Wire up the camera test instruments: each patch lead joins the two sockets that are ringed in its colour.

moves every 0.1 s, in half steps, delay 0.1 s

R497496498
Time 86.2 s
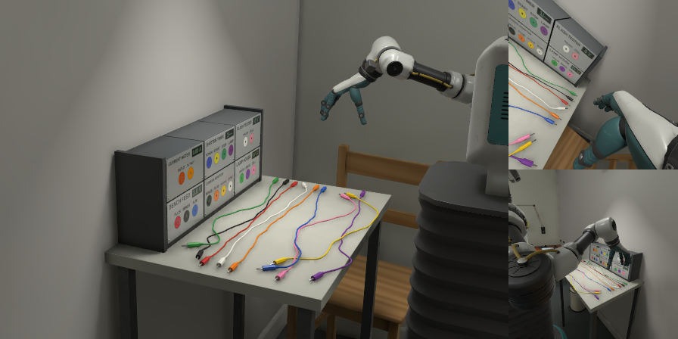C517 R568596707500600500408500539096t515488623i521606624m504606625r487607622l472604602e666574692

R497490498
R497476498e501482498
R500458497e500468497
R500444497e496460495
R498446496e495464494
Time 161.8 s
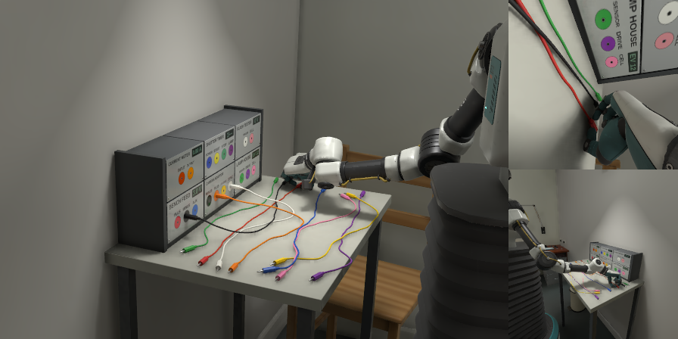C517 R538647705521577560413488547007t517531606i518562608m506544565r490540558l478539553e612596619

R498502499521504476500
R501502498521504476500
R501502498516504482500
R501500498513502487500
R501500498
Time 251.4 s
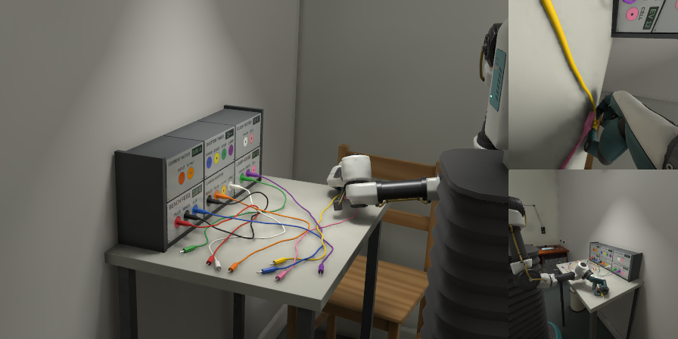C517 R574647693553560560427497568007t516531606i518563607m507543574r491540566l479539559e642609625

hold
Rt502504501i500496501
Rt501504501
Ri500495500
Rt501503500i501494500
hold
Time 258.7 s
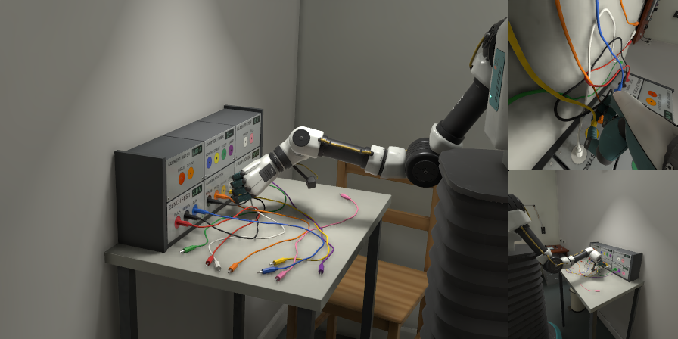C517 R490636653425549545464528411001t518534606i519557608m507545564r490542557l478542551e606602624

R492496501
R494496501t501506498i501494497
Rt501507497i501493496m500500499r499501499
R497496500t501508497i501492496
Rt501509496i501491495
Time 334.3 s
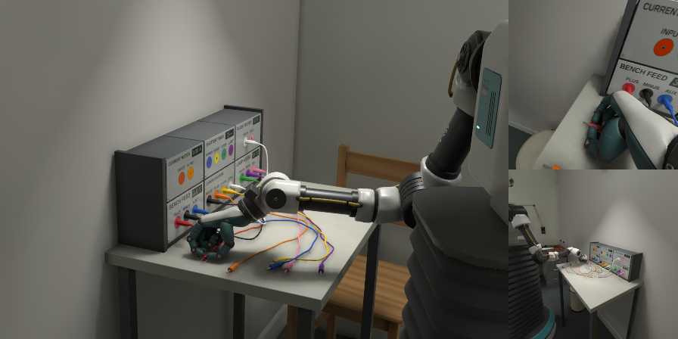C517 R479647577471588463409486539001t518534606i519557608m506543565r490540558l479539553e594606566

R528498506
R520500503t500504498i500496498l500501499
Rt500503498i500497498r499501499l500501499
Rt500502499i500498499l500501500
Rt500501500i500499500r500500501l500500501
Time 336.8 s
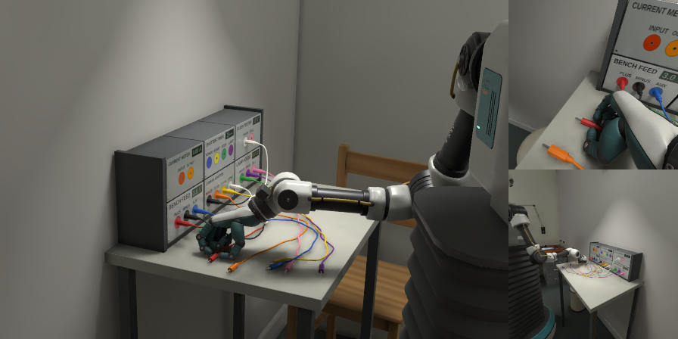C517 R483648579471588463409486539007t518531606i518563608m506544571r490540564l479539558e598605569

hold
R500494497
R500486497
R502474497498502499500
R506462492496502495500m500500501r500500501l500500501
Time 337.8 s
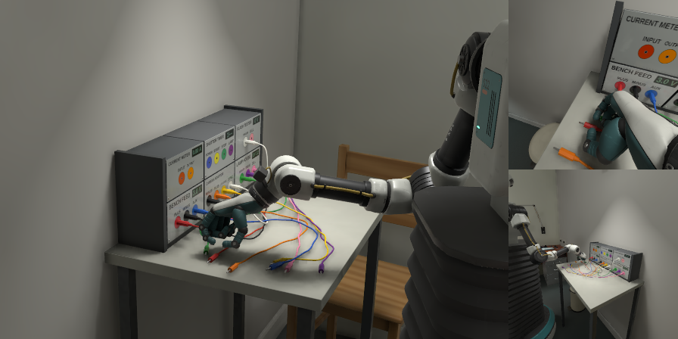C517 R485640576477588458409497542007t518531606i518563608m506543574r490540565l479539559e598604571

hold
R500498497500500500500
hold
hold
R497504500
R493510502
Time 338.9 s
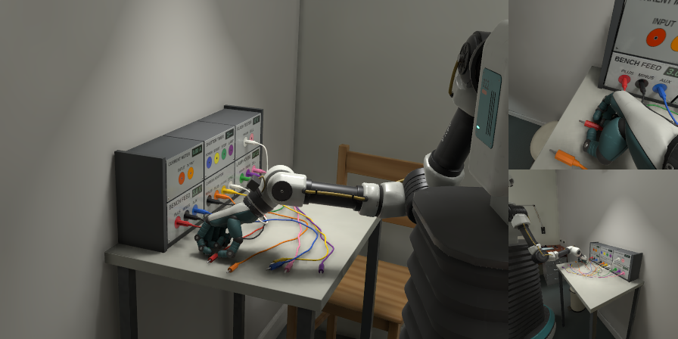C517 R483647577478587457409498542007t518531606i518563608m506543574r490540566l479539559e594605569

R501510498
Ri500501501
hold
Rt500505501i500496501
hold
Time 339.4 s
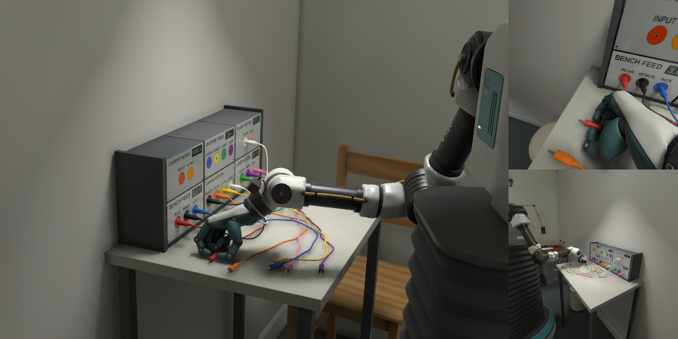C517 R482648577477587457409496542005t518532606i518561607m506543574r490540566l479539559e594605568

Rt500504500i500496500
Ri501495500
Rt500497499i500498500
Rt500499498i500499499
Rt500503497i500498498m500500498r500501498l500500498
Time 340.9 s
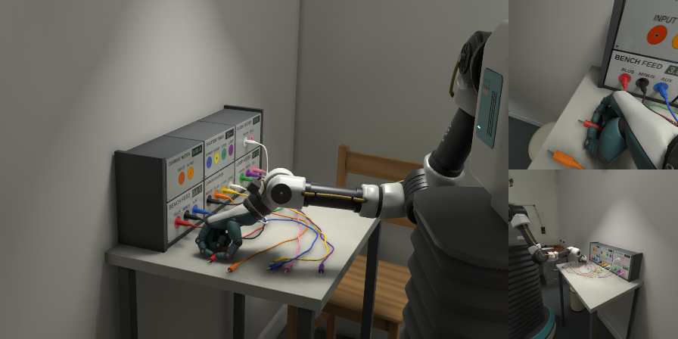C517 R482648577477587457409497542001t518534606i519556607m506544565r490540558l479540553e594605569

Rt500502499i500498499m500501500l501500500
Rt500500499i501500500m499500502r500500501l500499501
Rt500498500i500502500
Rt500495500i500504500
Rt500495501i499505500
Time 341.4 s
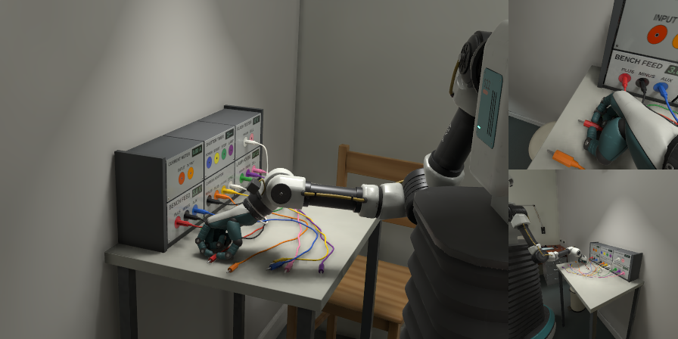C517 R482648577477587457409497542004t518532606i519557607m506543566r490540558l478540553e594605568

Rt500498500
hold
Rt500501500i500502501
Ri500502501
hold
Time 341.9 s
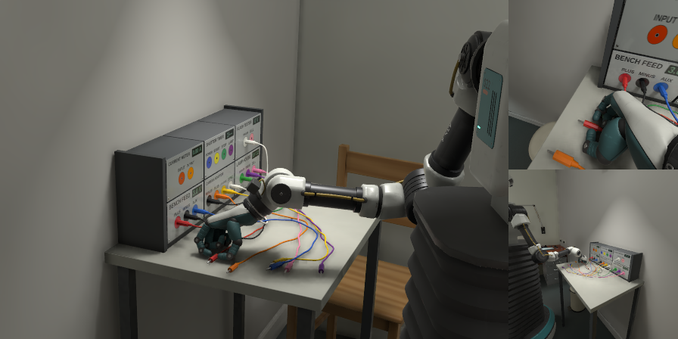C517 R482648577477587457409497542007t518530607i519560607m506543566r490540558l478540553e594605568

Rm501500501
Ri500502502
hold
hold
Ri499501501
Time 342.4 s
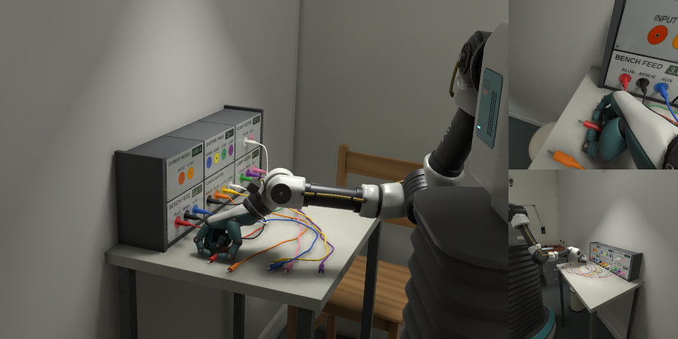C517 R482648577477587457409497542007t518530607i519562608m506543567r490540558l478540553e594605568

R504506498
Rm500501500
hold
Rt499502500m500500505r500500504l501500504
R504500498m500500508r500500508l501500506
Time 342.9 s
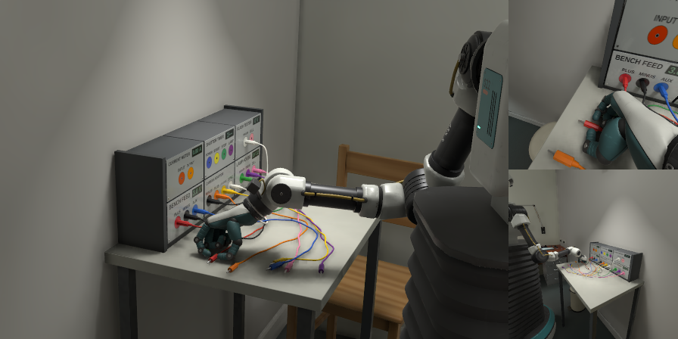C517 R482648577477587457409497542007t518530607i518562608m506544568r490540559l478539554e594605568

R504494498m500500508
R501482498499500494500i499500500r500501503l500500502
R501468498502500491500m500501503r500500501l500500501
R501460496504500488500m500501500
R505462496506500482500m500500499
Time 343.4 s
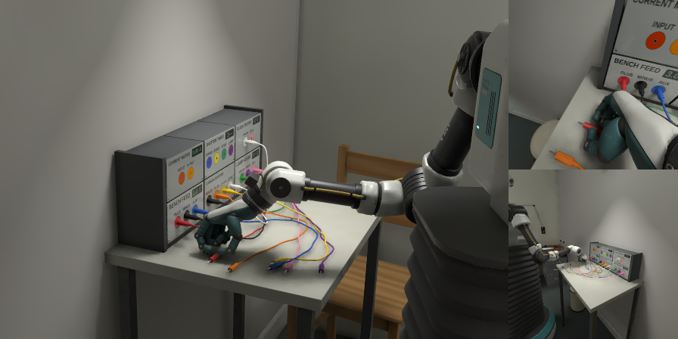C517 R483643577482589458409501542006t517532607i518562608m506544576r490540566l479539559e593604570

R506466495508500481500
R508470496507500485500
R509480495502500497500
R508486496500498510500
R508498496498498516500
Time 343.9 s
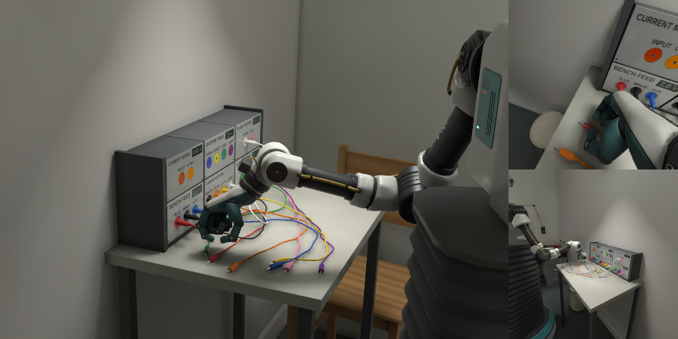C517 R485638576488591461409506542006t517532607i518562608m506544575r490540566l479539560e592604570

R508506496497500518500
R504512495497500513500
R502514497
R500510497499500502500
hold
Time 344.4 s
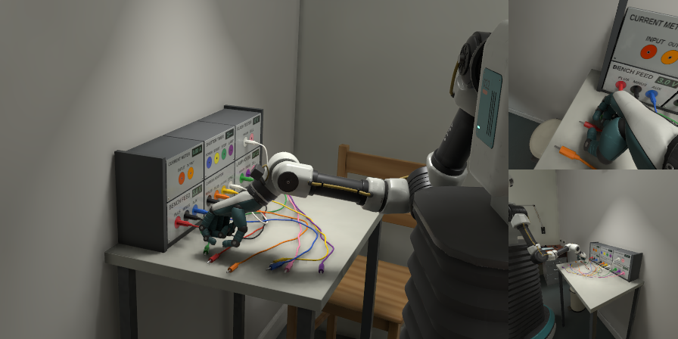C517 R486641576480589460409499542006t517532607i518562608m506544575r490540566l479539560e597604570

hold
hold
R497506500502502501500
R492516501502504501500
R489528501500506500500
R488530503
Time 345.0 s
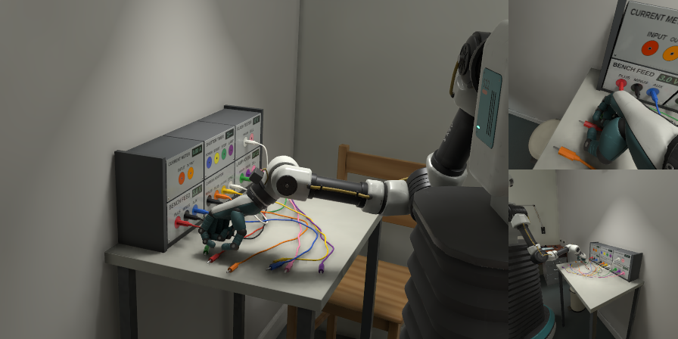C517 R484643577479589460410498543006t517532607i518562608m506544575r490540566l479539560e595605568

R493524502500504500500
R497514500
hold
hold
hold
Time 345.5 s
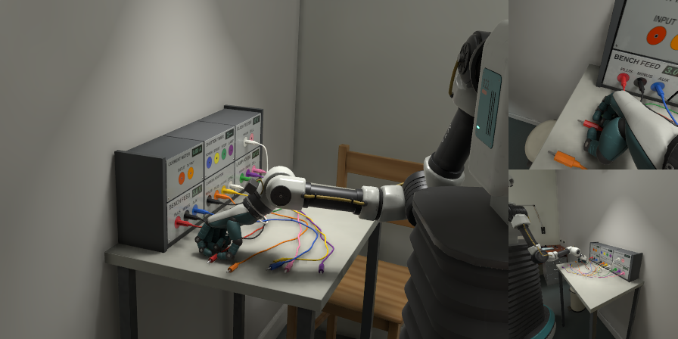C517 R483648577478589460411498545006t517532607i518562608m506544575r490540566l479539560e594605567

Rt500505500i500495500
R501502498
Ri501495500
Rt501498500i501495500
Rt500499499i500498499m500500499
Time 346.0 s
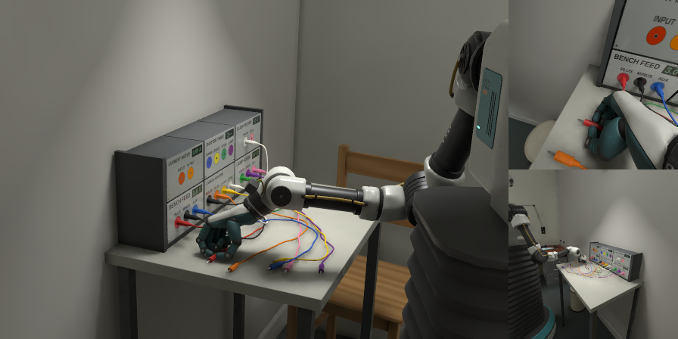C517 R483648577478589461411498545000t517536607i518558608m506543575r490540566l479539560e594606567

Rt500502497i500497497m500500497r500500498l500500498
Rt501506496i501496496r500500497
Ri501496498m500500497r500500497l501500497
R505500496t500506497i501494498m500500497r500500497
R509498495m500500497r500500497l501501498
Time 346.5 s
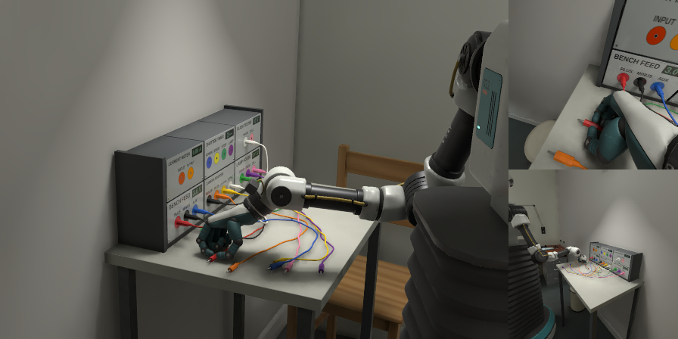C517 R483648577478589461411498545001t518535606i519557608m506544570r490540563l479539557e594606567

R511498493m500500497r500500497l500500498
R511500493
R509500495t501504499i501496498m500500497r500500497l500500498
R506500495t500502499i500497498m500500497r500501498l500501498
Rt500501500i500499499m500500499r500500499l500500499
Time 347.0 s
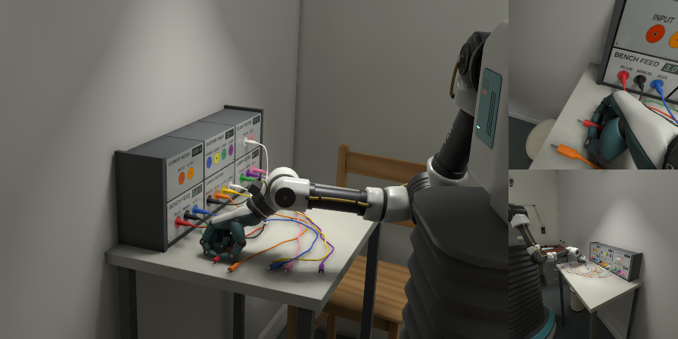C517 R485648576478589460411498545000t518535606i519557608m507544566r490540559l479540554e597606567

Rt499500500i500500501m500500502r500500502l500500501
Rt500498500i500502500
Rt500495501i500504500r500500501l500500501
Rt500495500i499505500
Rt500498500i499505500m500500501r500500501l500500501
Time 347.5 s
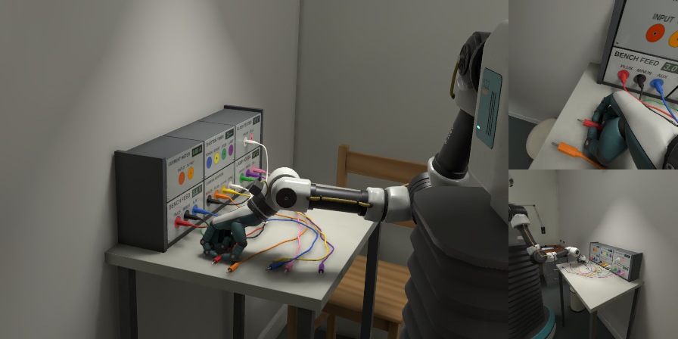C517 R485648576478589460411499545005t517531606i519560608m507544568r490540560l478540554e597606567

Rm500500502r500500502l500500502
Rt500501500i500501500m500500504r500500503l501499503
Rm500500504r500500503l501499503
Rm500500504
Rr500500502l500500502
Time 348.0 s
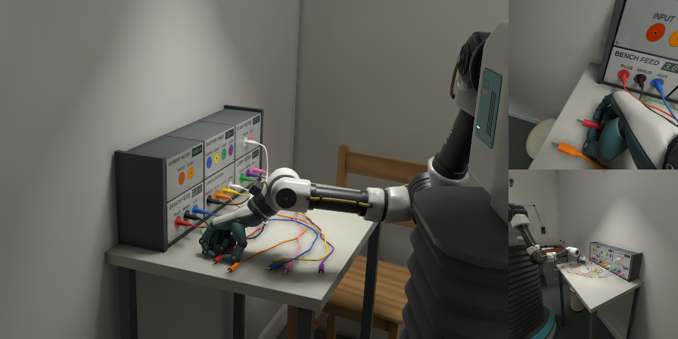C517 R485648576478589460411498545007t517531606i518563608m507544572r491540564l479539558e597606567

hold
Rr500500502
hold
R501498498499498502500
R500500497498496503500
R501502496496496502500
R501502496496496502500
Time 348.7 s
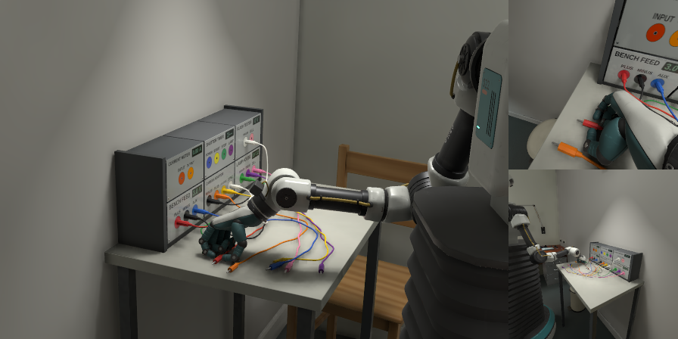C517 R485649576478588459410498544007t517531606i518563608m507543574r491540566l479539559e597606567

hold
R500500497499498502500t500499501
hold
Rt500504501i501495500
hold
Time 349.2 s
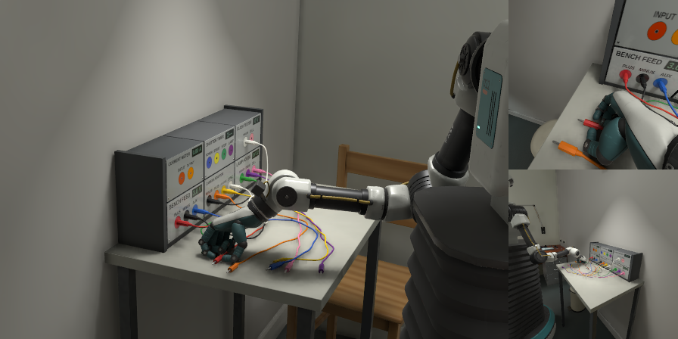C517 R485649576478587457409498542007t518531606i518563608m507543574r491540566l479539559e597605568

Ri500495500
Rt499502500i500495500
Rt499498500i500499499
Rt500501498i501497497m500500499r499500498l500500499
Rt500504497i501495496m500500497r500500497l501500497
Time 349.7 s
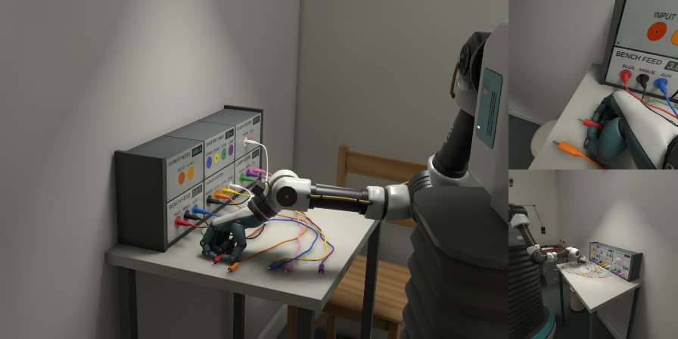C517 R485649576478587457409498542002t518534606i518558608m507544574r491540566l479539559e597605568

R501500498i501495498r500500497
Rt500503499i501497499m500500497r500500497l501501497
Rt500501500i500498500m500500497r500500497
Rm500500497r500500497l500500498
Rm500500497r500501498l500500498
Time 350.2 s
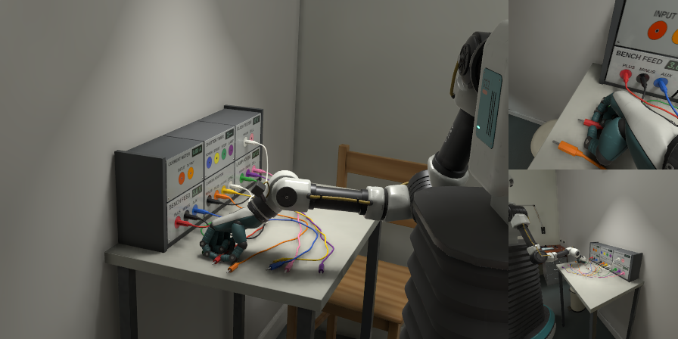C517 R485649576478587457409498542000t518535605i519557607m507544569r490540561l479540555e597605568

Rt500502500i501497499m500500497r500501498
Rt500504499i501495498l500501499
R501496498t500508496i501491495m500501498r499501498l500501499
R501490498498502499500t501512494i502488493l500501499
R500476497498506499500t501511495i502490495m500501498r500501498l500501498
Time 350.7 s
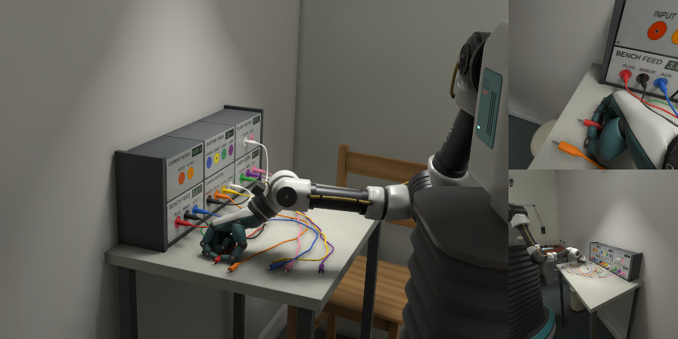C517 R485648576478587457410498543000t518535605i519556607m507544565r490541558l478541553e597605568

R500462497498512499500t500506497i501494497r500501498
R500450500497520498500t500505498i500495498
R499444504495528496500m500500499r500501499
R496444512494534498500i501495497
R493448515492538497500
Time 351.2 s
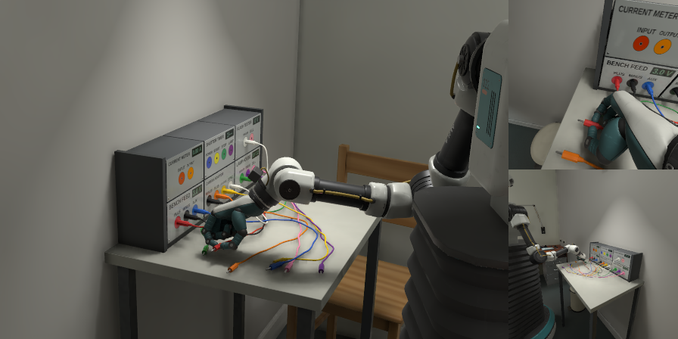C517 R485639577473587458417501556001t518535606i518556608m507545563r490542556l478542551e598605568

R492454519494540495500
R492456519494538495500
R492458519494538495500
R492460519491540495500
R492462519494540495500
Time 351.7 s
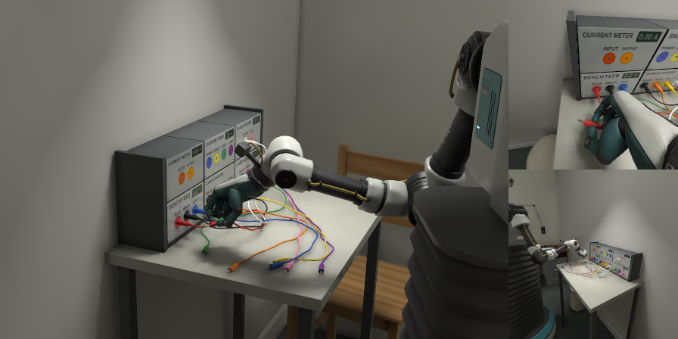C517 R483628582463585464441508580001t518535606i519556608m507545563r490543556l478542551e592606566

R492464519494540495500
R492464519494538495500
R492464519494538495500
R494466521494540495500
R494468521494540495500
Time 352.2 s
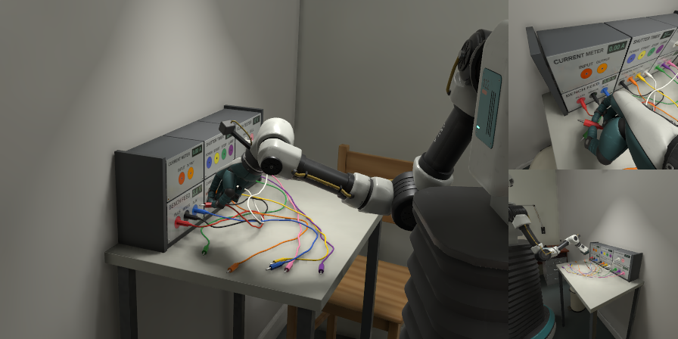C517 R480620588455585472471515594001t518535606i519556608m507545563r490543556l478542551e583604562

R492468519494540495500
R492468519494538495500
R492470519492538497500
R492472519491540495500
R491478518492540494500
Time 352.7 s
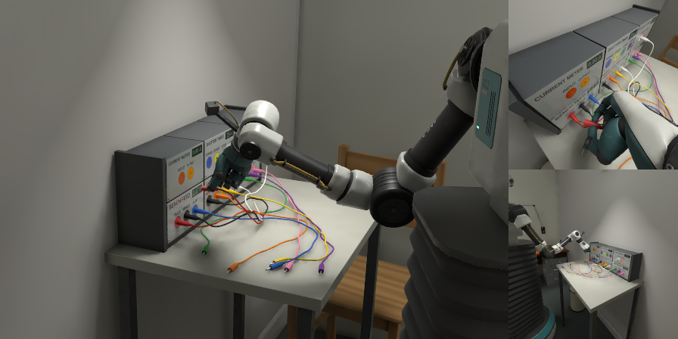C517 R478613594450585483505522597001t518535606i519556608m507545563r490543556l478542551e571600559

R487482517494538495500t501506497
R483492515495532496500t501505497
R482498514495528496500
R483504509497520498500
R488504506498514499500
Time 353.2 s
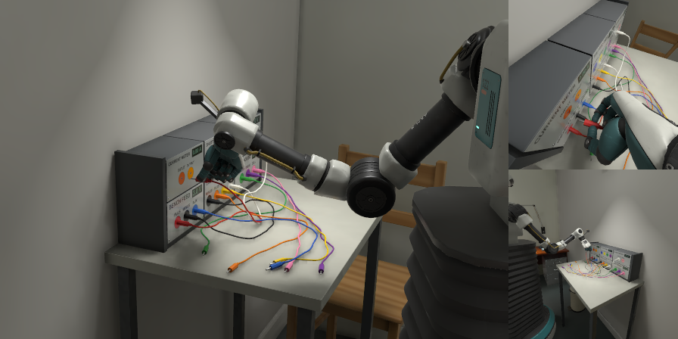C517 R474611599450586493533527590001t518535606i519556608m507545563r490543556l478542551e560594557

hold
R498496499
R502496497500500500500
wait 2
R501496498
hold
R497496500500502500500
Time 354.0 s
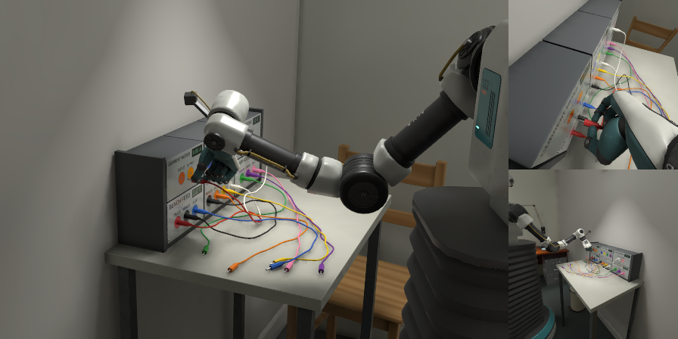C517 R473612599450586494537527589001t518535606i519556608m507545563r490543556l478542551e559594556

R493496502498506499500
R488496503498508499500
R486496502
R488496503501502498500
R490494503
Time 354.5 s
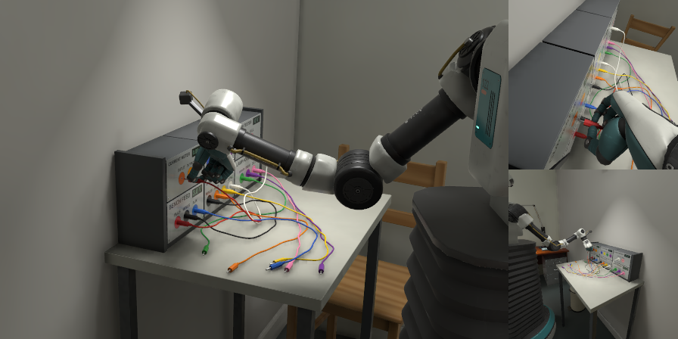C517 R470612601451587495541528587001t518535606i519556608m507545563r490543556l478542551e555591556

R493494502
hold
R498496499
hold
hold
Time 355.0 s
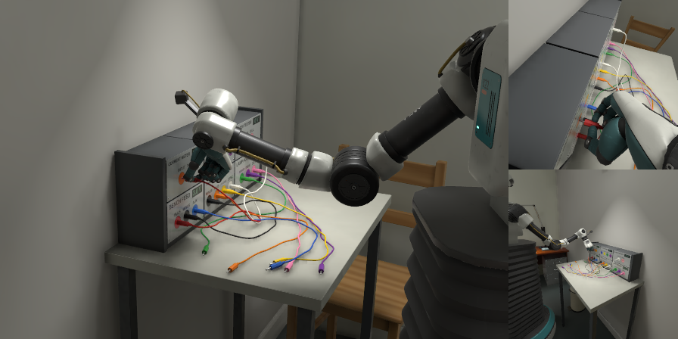C517 R468612601451587496541527587001t518535605i519556607m507545563r490543556l478542551e554590556

Rt501507497i501493496
Rt502508496i502492495
R498496499t502512494i502489494
R496496499t502514493i502487493
R493494499i503487492
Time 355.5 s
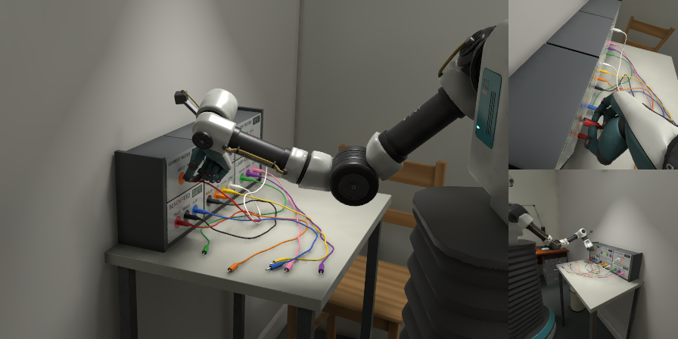C517 R468612601451587496541527587000t518535605i519556608m507545563r490543556l478542551e553589556

R490494500t503516492i503485491
R490494500
hold
hold
hold
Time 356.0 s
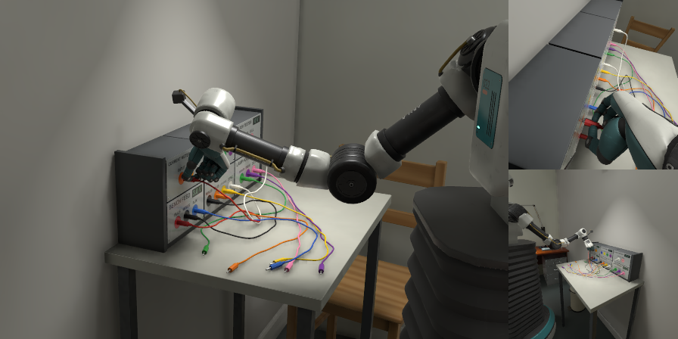C517 R467612602451587496541527587000t517536606i518556608m507545563r490543556l478542551e552589556

R498496499t502512494i502488493
R501498496t501504498i501496498
R505498494t500499500i499500500
R512498491t500496500i496502499
R527500488500500500500t500496501i498503499
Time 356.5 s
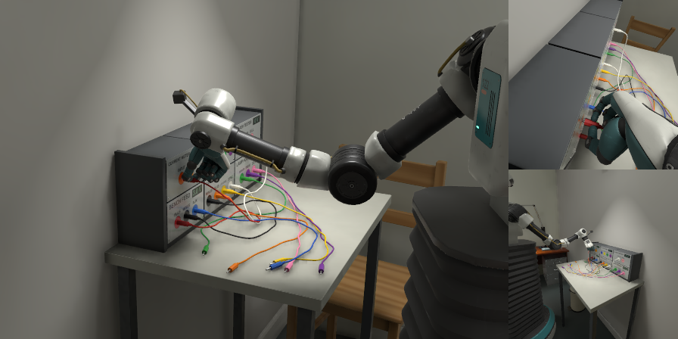C517 R468612601451587496541527587002t517534606i519558609m507545563r490543556l478542551e553590556

R539502485t500502500i499497499m499499512r500498510l501497508
R537500488t501507498i501493497m500499510r500498508l501498507
R523500493t501510496i502490496m500500504r500499503l500499503
R510498497t500503501i500496501m500500503r500500503l500500502
Rt500498502i500498502l500500502
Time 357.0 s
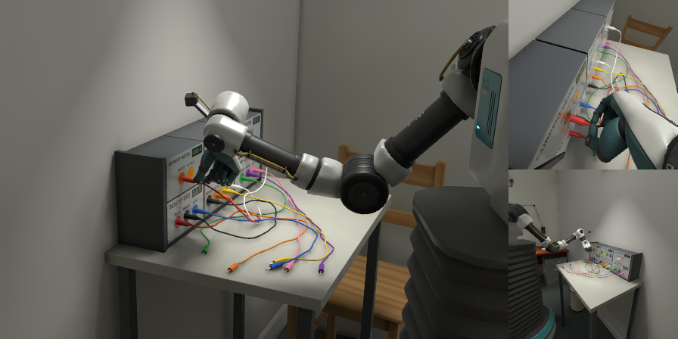C517 R474613599451587496541527587000t518539605i520552607m506544572r490540563l479539557e559594556

Rt500500499i500498499m500500502r500500502
Rt500507496i501493496m500500497r500500497l500501498
R498496496t501512494i502490494
R494494498m500500497
R491494498m500500497r500500497l501501498
